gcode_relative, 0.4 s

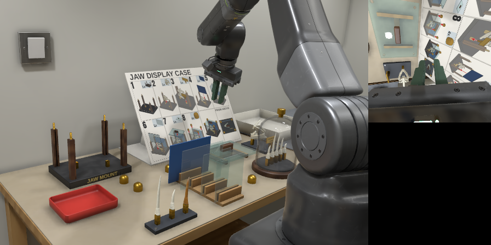R 633 -330 188, 30 -16 -94, 94 21 26, 16. Base. Camera -178 545 436, 72 -64 -27, -66 -75 4

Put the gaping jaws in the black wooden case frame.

G91 G1 X-21.1 Y-92.0 Z-12.7 A5.8 B8.2 C2.3 S16.3
